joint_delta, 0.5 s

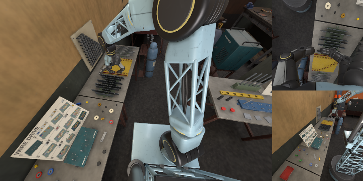R joints -25 25 20 100 -10 58 -42, 558 418 1218, 0 0 -100, 0 100 0, 16, tips 0 -21 158, 30 125 157, 0 18 160, -30 125 157. Torso joints 631. Base. Camera 14 208 1771, 56 4 -83, 7 -100 0

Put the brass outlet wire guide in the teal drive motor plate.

R500499500502500498500501t500500500i500501500m500501500r500501500 B510500521
